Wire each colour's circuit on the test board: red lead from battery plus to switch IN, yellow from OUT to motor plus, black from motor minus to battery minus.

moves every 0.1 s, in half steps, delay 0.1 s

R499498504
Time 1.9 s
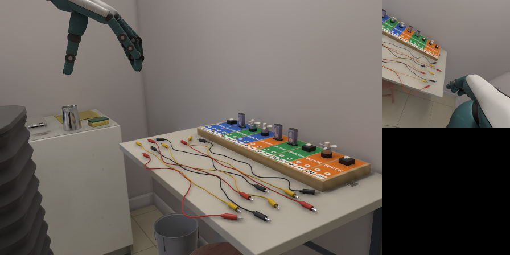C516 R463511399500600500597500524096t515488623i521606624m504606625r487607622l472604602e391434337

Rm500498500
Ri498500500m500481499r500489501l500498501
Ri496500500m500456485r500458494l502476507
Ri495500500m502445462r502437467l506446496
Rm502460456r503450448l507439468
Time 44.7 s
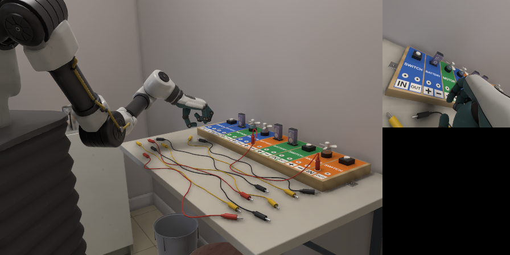C516 R502584544515597520599484505012t517528606i517566608m507544574r490540566l479539559e438558461

R459540523552530524500
R473534515549528522500
R485520505532518514500
R492506500515508507500
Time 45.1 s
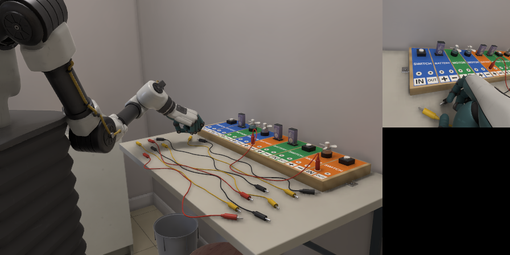C516 R495591549508588546599499485012t517528606i517566608m507544574r490540566l479539559e434560457

hold
R498496500
hold
R500502508t500502500i500498500
R502514521t501507498i501493497m500500498r500501498l500500499
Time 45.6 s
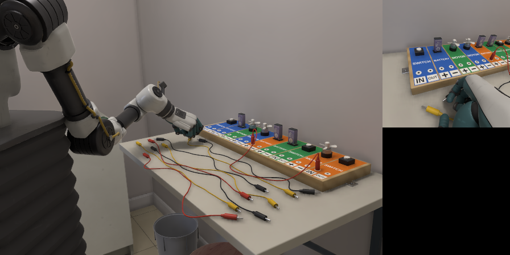C516 R495591549507588548599501484012t517528606i517566608m507544574r490540566l479539559e434560457

R503522529500500498500t500503499i500497499m499500500r500501500l500499500
R503526527t501507497i501493497m500500498r500501498l500500498
R501522518t500499501i500499501m500500501r500500501l500500501
R498518508t501503499i501495499m500500498r500500498l500501498
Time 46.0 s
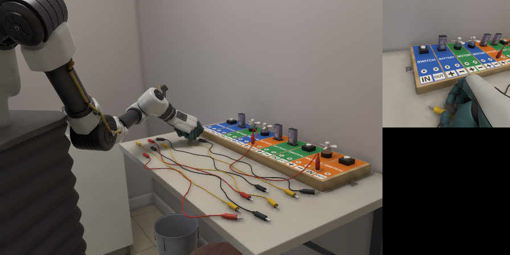C516 R496596554508588548599500484002t518534604i518560606m506544573r490541565l479539558e436558462

R498510502t499496502i499504502m500500502r500500501l500500501
Rr500500501
R498500498500502500500t499496502
hold
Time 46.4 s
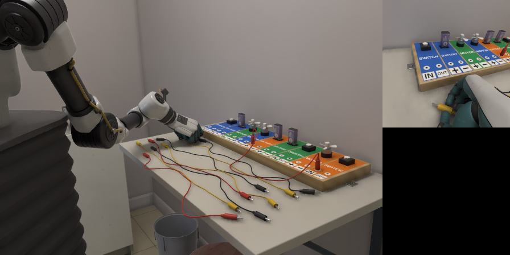C516 R496598555508588548599500484006t517532606i518562607m506543574r490540565l478539559e436557462

hold
hold
R498498500t500505500i500495500
R498500500
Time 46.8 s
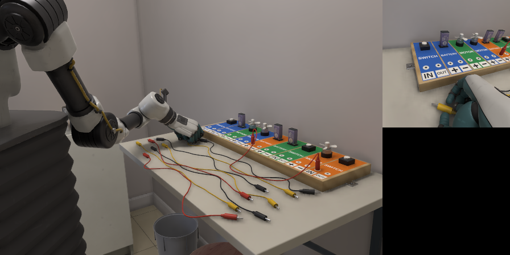C516 R496599555508588548599500483008t517531607i518563608m507544575r490540566l478539559e436557462

hold
Rt500502500i501495500
Rt500499499i500498499m500500499
Rt500501498i501496498m500500497r500500498l501500499
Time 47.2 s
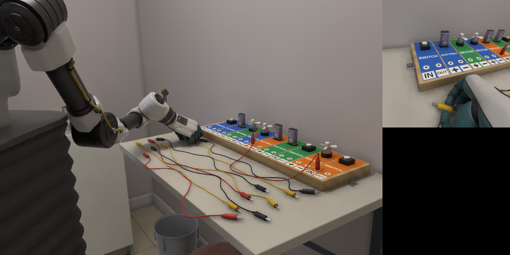C516 R496599555508587548599500483001t518535607i518558608m507544575r490540566l478539559e436557462

Rt500504497i501495497r500500497l501500497
Rt500502499i500498499m500500497
Rt500503499i500498499m500500497r500500497l501500497
R499484496494496497500m500500497r500500497
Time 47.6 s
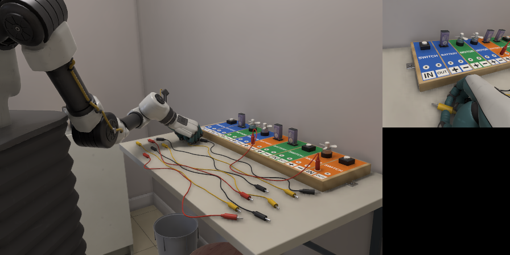C516 R496599555508588548599500483001t518534606i519557607m507544570r490540562l479539556e436557462

R503460494483488491500m500500497l500500498
R510434492476484487500m500500497r500501497l500501498
R514418489472482485500
R517412485470482484500
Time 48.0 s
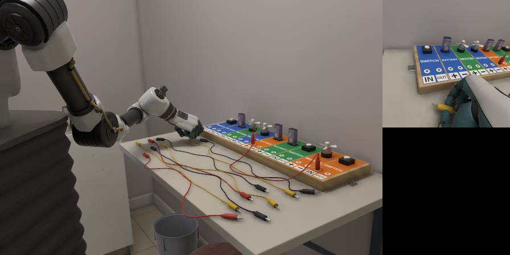C516 R498590553511593536599491492001t518535606i519557607m507544567r490541559l479540554e436556464

R520406481470480484500
R516422483476486487500
R508454489487492493500
Ri500497499m500501499r499501499l500501499
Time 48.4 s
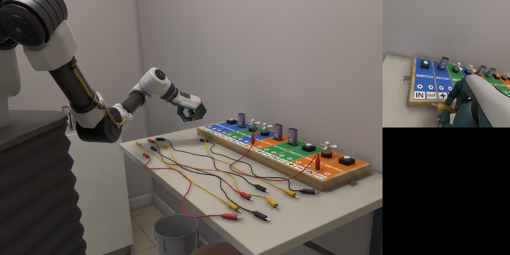C516 R502576550515596523598483504001t518535606i519557607m507544566r491541559l479540553e438554466

Rt500502499
R498496500
B500500499
B500497491
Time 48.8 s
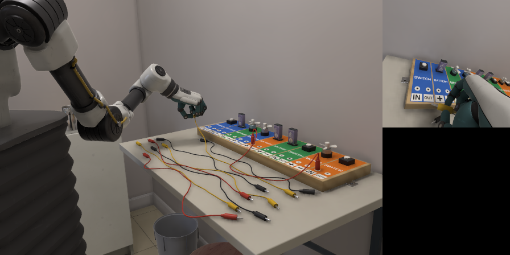C516 R502576550515596523598483504001t518535606i518557608m507545566r490542558l479541553e438554466

B499493476
B498488459
B498484444
B498480434
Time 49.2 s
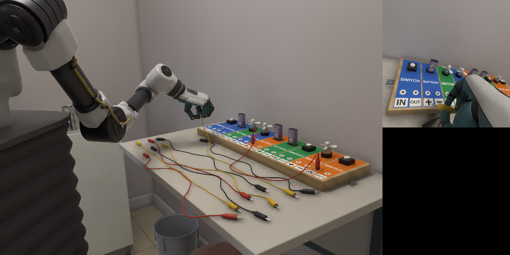C516 R514576539517596521598483496001t518535606i518557608m507545566r490542558l479541553e446554458

B497479429
B497479429
B497481435
B498484445
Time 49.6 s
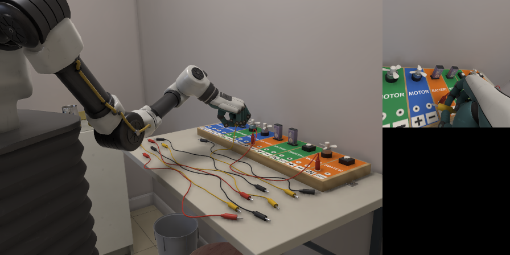C516 R544576502521596517595483475001t518535606i518557608m507545566r490542558l479541553e459554442

B498488459
B499493476
hold
R496496501498500498500
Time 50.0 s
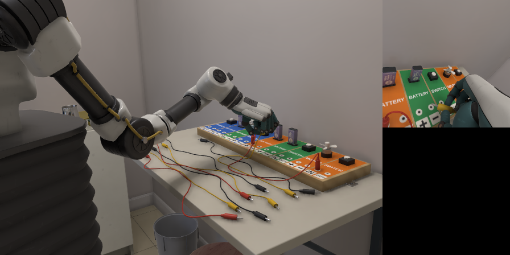C516 R553576487523596516593484467001t518535606i518557608m507545566r490542558l479541553e462554434

hold
hold
hold
R505492473480488498500
